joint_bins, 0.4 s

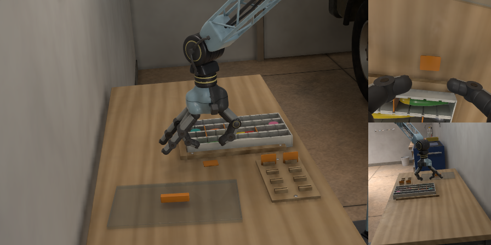R joints -34 84 -51 104 -85 -51 129, 656 -66 56, 0 0 -100, 95 -33 0, 52, tips 0 -39 161, 30 123 158, 0 36 163, -30 125 157. Torso joints 814. Camera 1320 1208 723, -39 -84 -38, -89 45 -7

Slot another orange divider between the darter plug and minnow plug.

128 128 129 128 129 129 132 86 128 128 128 128 128 128 128 128 128 128 128 128 128
